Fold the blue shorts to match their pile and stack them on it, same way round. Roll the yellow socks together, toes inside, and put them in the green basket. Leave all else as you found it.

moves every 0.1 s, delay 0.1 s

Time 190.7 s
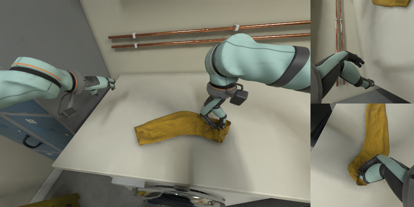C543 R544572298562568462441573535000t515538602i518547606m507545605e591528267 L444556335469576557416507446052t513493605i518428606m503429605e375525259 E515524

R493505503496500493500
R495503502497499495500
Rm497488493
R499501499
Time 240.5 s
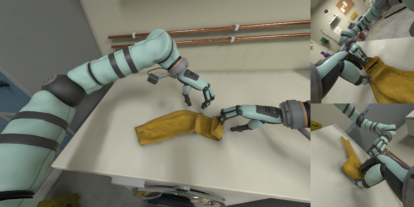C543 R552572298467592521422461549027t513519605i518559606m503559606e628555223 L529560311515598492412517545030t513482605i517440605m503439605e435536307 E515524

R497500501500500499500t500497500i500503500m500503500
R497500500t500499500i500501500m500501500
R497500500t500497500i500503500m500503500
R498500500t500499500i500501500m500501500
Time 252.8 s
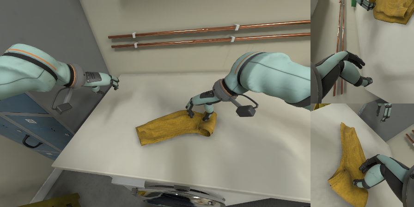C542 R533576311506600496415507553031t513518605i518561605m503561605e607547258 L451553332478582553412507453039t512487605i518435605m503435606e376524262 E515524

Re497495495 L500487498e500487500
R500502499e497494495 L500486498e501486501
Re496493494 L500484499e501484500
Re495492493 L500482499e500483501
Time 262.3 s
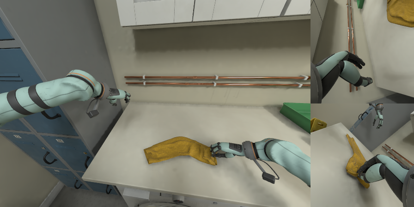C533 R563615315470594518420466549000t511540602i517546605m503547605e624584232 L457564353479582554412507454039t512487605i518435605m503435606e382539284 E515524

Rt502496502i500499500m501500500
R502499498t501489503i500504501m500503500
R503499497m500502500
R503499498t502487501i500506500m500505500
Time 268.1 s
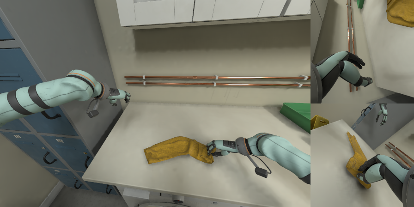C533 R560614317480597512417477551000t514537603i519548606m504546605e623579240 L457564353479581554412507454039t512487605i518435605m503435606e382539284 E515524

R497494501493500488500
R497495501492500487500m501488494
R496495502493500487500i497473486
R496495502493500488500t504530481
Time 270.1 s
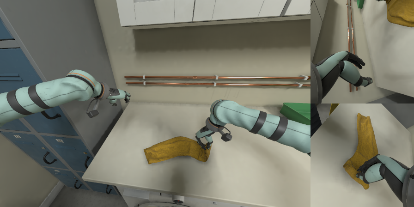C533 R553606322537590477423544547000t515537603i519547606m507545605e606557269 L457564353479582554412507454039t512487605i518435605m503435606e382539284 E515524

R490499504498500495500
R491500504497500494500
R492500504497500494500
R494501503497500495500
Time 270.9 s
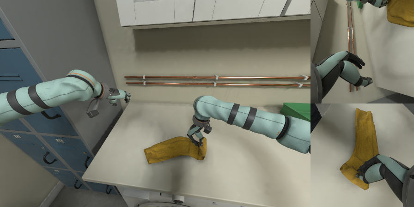C533 R548606325550581469431559542000t515537603i519547606m507545605e593553278 L457564353479582554412507454039t512487605i518435605m503435606e382539284 E515524

hold
hold
hold
R499501499499500498500
R498502500498500496500
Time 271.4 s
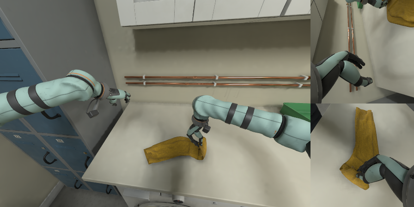C533 R548607325552579468432561541000t515537603i519547606m507545605e592553278 L457564353479582554412507454039t512487605i518435605m503435606e382539284 E515524

R496503501496500494500
R496504501495500492500
R496504501495500491500
R497505501495500491500
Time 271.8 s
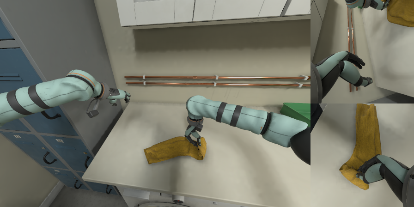C533 R547608326560571463439570537000t515537603i519547606m507545605e584552282 L457564353479582554412507454039t512487605i518435605m503435606e382539283 E515524

R497505501495500491500
R498506500495500491500
R499506500496500492500
R499506500496500492500
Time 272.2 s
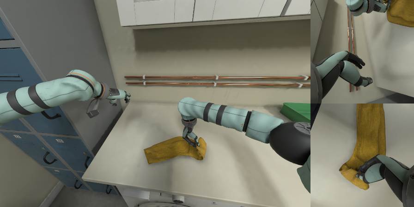C533 R546610326568560458449580531000t515537603i519547606m507545605e575552285 L457564353479582554412507454039t512487605i518435605m503435606e382539284 E515524

R499506499496499493500
R499505499497499495500
hold
R501500499500500499500
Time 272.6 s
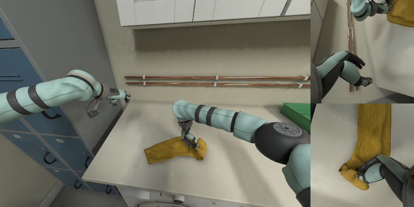C533 R546612326573552455456585527000t515536603i519547606m507545605e570553286 L457564353479582554412507454039t512487605i518435605m503435606e382539283 E515524

hold
hold
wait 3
R501501498
hold
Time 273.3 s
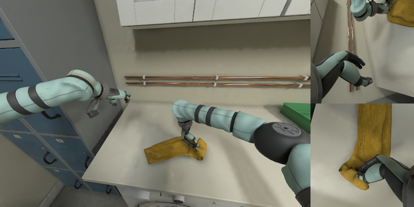C533 R546612326573552455456586527000t515536603i519547606m507545605e570553286 L457564353479582554412507454039t512487605i518435605m503435606e382539283 E515524

hold
hold
R500500499501500501500t503529483i497476487m497489494
R499501500501500503500t500516492i498485493m497493496
R499502500502501504500t499499500i499498498m498502499
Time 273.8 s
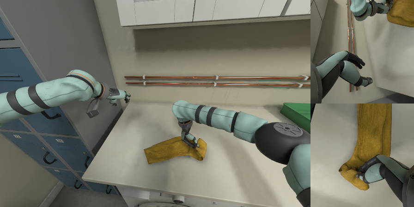C533 R546612326572554456454584528000t514536603i519547606m503544604e570554286 L457564353479582554412507454039t512487605i518435605m503435606e382539284 E515524

R499502500503501505500t498494502i499501500m500504501
R499502500504500506500t498489501i498505499m500509501
R499501500505500508500t498491501i498503499m500506501
R499500499506500511500t499491500i499505499m500506500
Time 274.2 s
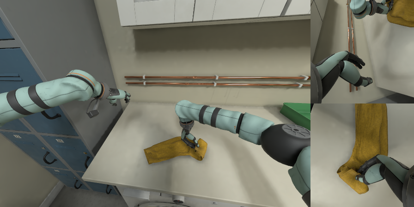C533 R545613327566563459447578533010t513528604i518550605m503550605e576554285 L457564353479582554412507454039t512487605i518435605m503435606e382539283 E515524

R500500499508500513500t500497500i500502500
R500499500509500514500t500498500i500503500m500506500
R500499500508500515500t501498500i500503501m500506501
R499500499508500515500m500506500
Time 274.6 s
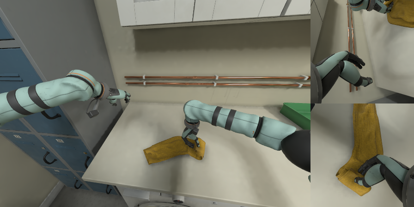C533 R543613328548582470430557543019t513524604i517555605m503556605e587557281 L457564353479582554412507454039t512487605i518435605m503435606e382539283 E515524

R499500499509500514500t500497500i500503500
R500499499509500514500t500498500m500501500
R500499499508500515500t500497500i500503500m500501500
R501500499508500515500t500498500
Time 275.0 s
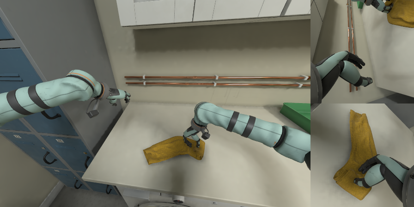C533 R543613328532593480421537548024t513521604i517557605m503559605e598562274 L457564353479582554412507454039t512487605i518435605m503435606e382539284 E515524

R501500498509500514500
R502500498509500514500
R502500498508500515500m500499500
R502499498508500515500
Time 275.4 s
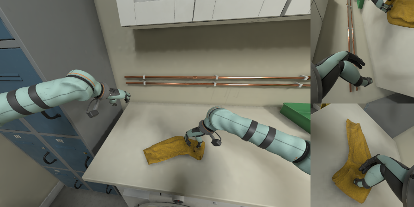C533 R543613328507600495415509552026t513520604i517558605m503559605e607570266 L457564353479582554412507454039t512487605i518435605m503435606e382539284 E515524

R503499498509500514500t500501500
R503499497509500514500
R503499497508500514500t500500501i500499500m500501500
R502500497507500512500t500501500m500499500
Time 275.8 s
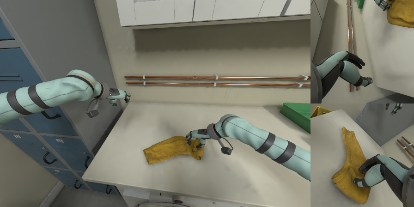C533 R543612328486599508416484552025t513521605i517558605m503559605e613578257 L457564353479582554412507454039t512487605i518435605m503435606e382539284 E515524

R502500498505500508500
R501500499502500504500
hold
Rt500499500
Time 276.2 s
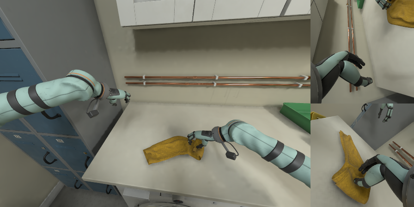C533 R543612328481598511417478551023t513522604i517557605m503557605e614581254 L457564353479582554412507454039t512487605i518435605m503435606e382539284 E515524

hold
R500500499501500501500t500501500i500498500m500498500
R501500498502500502500t500506499i500495499m500499500
R503501497503501504500t500502500i500498500
R504501496503501506500t500501500i500498500
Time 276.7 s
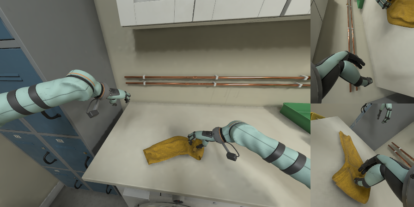C533 R544612328478597514418474551018t513525604i517554605m503556605e615583252 L457564353479582554412507454039t512487605i518435605m503435606e382539284 E515524

R504501496504500506500t501509497i500493498m500496499
R504501496505500507500t500500501i500498500m500499500
R503501497504500506500t500502501i500496501m500496501
R502501498500500500500i500499501m500497501
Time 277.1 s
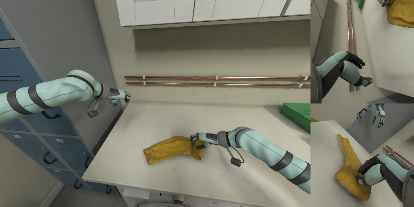C533 R545612327469593520421463549013t513527604i517551605m503554605e616587247 L457564353479582554412507454039t512487605i518435605m503435606e382539284 E515524

R500501499496500494500t500503500i500497500m500496500
R498500500493500488500t500505498i500495498
R498500500491500484500t502519493i500486495m500494497
R498500500490500484500t504529485i499479490m500490495
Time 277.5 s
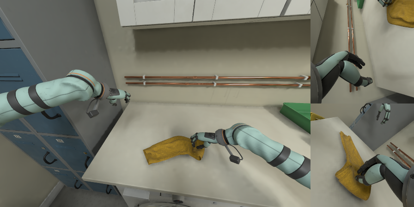C533 R545613326487599508416485552000t513536602i518543603m503548604e615580253 L457564353479581554412507454039t512487605i518435605m503435606e382539284 E515524

R498500500490500484500t504528484i499481490m500490495
R498500501490500483500t504522487i498483491
R499500501490500483500t504514493i499486493m501498500
R498500500490500484500t501488505i500506502m500505504
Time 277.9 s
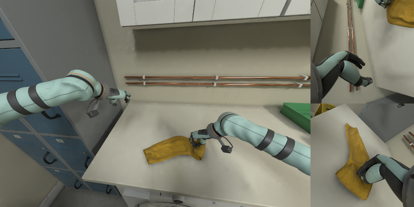C533 R545613326509599494415511552000t511542600i517543603m503544602e610570264 L457564353479581554412507454039t512487605i518435605m503435606e382539284 E515524

R498500500491500484500
R498500500494500488500
R499500499497500495500t501494502
hold
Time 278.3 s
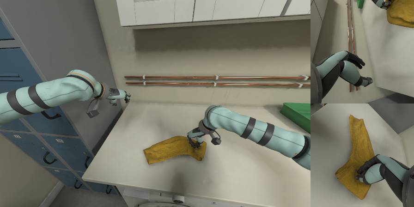C533 R545613326526595484419530550004t512531604i517548605m503548605e604564270 L457564353479582554412507454039t512487605i518435605m503435606e383539284 E515524

hold
hold
hold
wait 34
R500500499500500499500
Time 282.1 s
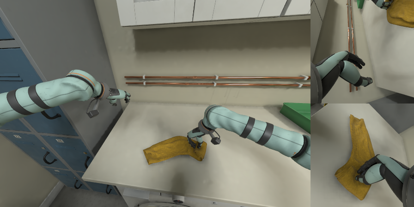C533 R545613326526595484419530550005t512531604i517548605m503548605e604564270 L457564353479582554412507454039t512487605i518435605m503435606e382539284 E515524

R501500499498500497500
R502500499497500495500
R502501498495500492500
R502501498494500490500t500498500i500502500m500502500
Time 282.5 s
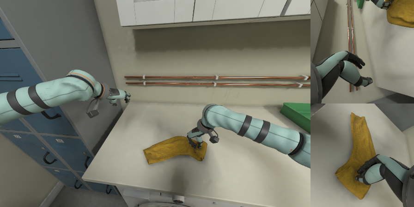C533 R546613326533592480422539549005t512531604i517548605m503548605e601562273 L457564353479582554412507454039t512487605i518435605m503435606e382539284 E515524

R501500498494500491500
R501500498495500492500t500497500i500502500
R501500499496500493500t500497500i500503500m500503500
R501500499497500495500
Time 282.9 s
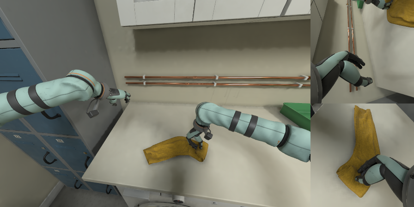C533 R547613325545585472428553544011t512528604i517551605m503551605e596558276 L457564353479582554412507454039t512487605i518435605m503435606e382539284 E515524

R501500498t500496500i500504500m500504500
R502500498501500501500t501498500i500502500m500502500
R503500497503500504500t501495500i500505500m500505500
R503500497504500506500t500498500i500502500m500502500
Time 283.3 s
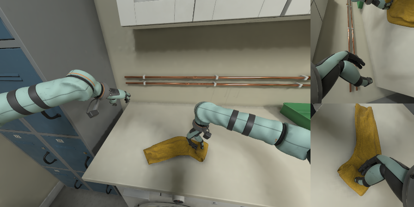C533 R548613325544586473427551545017t513525604i517554605m503554605e597558276 L457564353479582554412507454039t512487605i518435605m503435606e382539283 E515524

R504500497504500507500t500495500i500505500m500505500
R504500497504500506500t500498500i500502500m500502500
R504499497504500506500t500494500i500505500m500506500
R503499497504500506500t500498500i500502500m500502500
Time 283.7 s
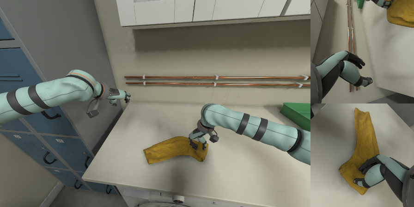C533 R549613324534592479422540548027t513520604i518559605m503559605e603561271 L457564353479582554412507454039t512487605i518435605m503435606e382539284 E515524

R504500497503500506500t500494500i500505500m500506500
R504500497503500507500t500498500i500502500m500502500
R504500497505500508500t500494500i500506500m500506500
R504501496506500509500t500498500i500502500m500501500
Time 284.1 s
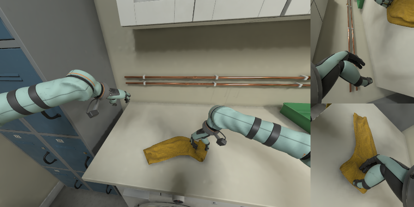C533 R550613324523596486418527550035t512516604i518564605m503564605e608564266 L457564353479582554412507454039t512487605i518435605m503435606e382539283 E515524

R505502496506500510500t500494500i500506500m500505500
R505502496506500510500t500498500i500502500m500502500
R504503496507500511500t500494500i500505500m500505500
R503503497507500512500
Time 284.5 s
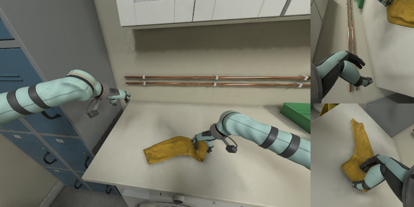C533 R552614323510599495415511552042t512512604i518567605m503567605e614570259 L457564353479582554412507454039t512487605i518435605m503435606e382539284 E515524

R503503498507500511500
R502503498507500511500
R501503499505500509500
R500503499503500506500
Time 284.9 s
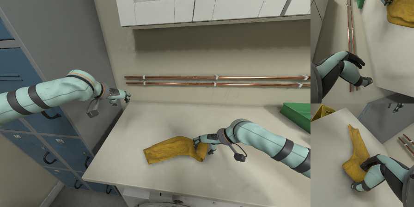C533 R552615323494600504415492552048t512509604i518569605m503569605e618576251 L457564353479582554412507454039t512487605i518435605m503435606e382539284 E515524

R500502499502500503500
hold
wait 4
R499500499
hold
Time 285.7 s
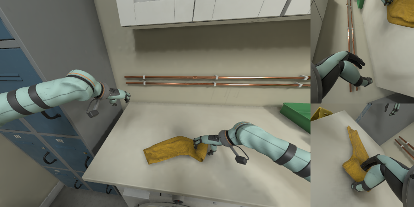C533 R552615323491599506415489552048t512509604i518570605m503569605e618577250 L457564353479582554412507454039t512487605i518435605m503435606e382539284 E515524

hold
hold
R500499499502500504500
R501498499504500507500
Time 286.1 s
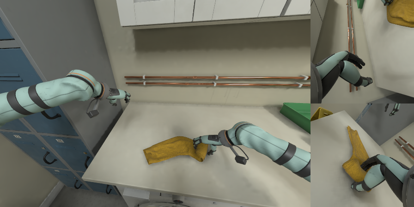C533 R552615323489599507416487552048t512509604i518570605m503569605e618578249 L457564353479582554412507454039t512487605i518435605m503435606e382539284 E515524

R502497498506500509500
R501497498507500511500t500501500
R502498498507500511500
R502499498507500511500t500503500i500497500m501498500
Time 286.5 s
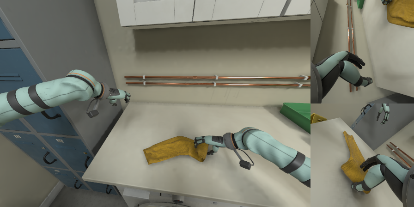C533 R552614323474595516419469550048t512509604i518570605m503569605e620584243 L457564353479582554412507454039t512487605i518435605m503435606e382539284 E515524

R503499498506500510500t501512499i500493500m501496500
R504500497505500509500t502524496i500485498m500492499
R504500496505500509500t503536488i499477494m500487497
R504500497505500508500t503533487i499477493m500486496
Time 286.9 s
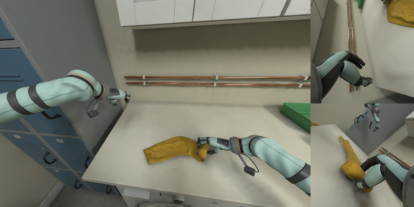C533 R553613322460588524425453546016t514530601i517556604m503562604e619591237 L457564353479582554412507454039t512487605i518435605m503435606e382539284 E515524

R502501498503500503500t502517493i500486496m500489497
R500501499499500498500t501507498i500491498m500494499
R499502499497500495500t500501501i500495500m500498501
R499503499497500494500t499492503i500501501m500502502
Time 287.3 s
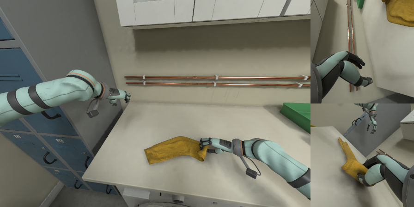C533 R553614322460589524425453546005t514536600i517553604m503554603e619591236 L457564353479582554412507454039t512487605i518435605m503435606e382539284 E515524

R499502499497500494500t498485504i500506501m500505502
R500502499497500495500t499484504i501507502
Rt499487502i501506501
R500500500t500495501i500502501
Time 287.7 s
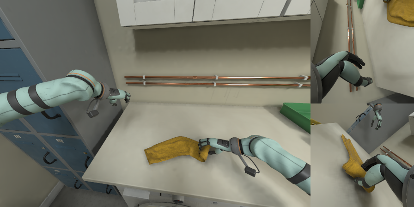C533 R554615322466592521422460548026t513520605i518559606m503559605e620588238 L457564353479582554412507454039t512487605i518435605m503435606e382539284 E515524

hold
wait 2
R499501499t500502500i500498500
R498501500501500501500t500503500i500497500m500498501
R498501500501500502500t500508499i500494499m500498500
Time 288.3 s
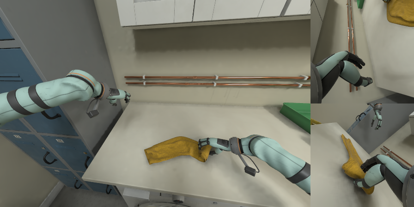C533 R553615322466592521422460548026t513520605i517558606m503559605e620588239 L457564353479582554412507454039t512487605i518435605m503435606e382539284 E515524

R498500500501500503500t501519494i500487496m500494498
R498500500502500503500t503531487i499479492m500490496
R499500500502500502500t504531484i499479490m500488495
R499500500501500502500t504525486i499482491
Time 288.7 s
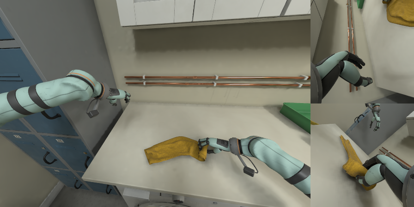C533 R552615322463590523423456547004t513534601i517549604m503553603e619590238 L457564353479582554412507454039t512487605i518435605m503435606e382539284 E515524

R498500500t504525486i499481491m501491497
R498499500
R497498500500500499500t503526485i495481491m501490496
R497497501499500498500t504526485i496479490m500489496
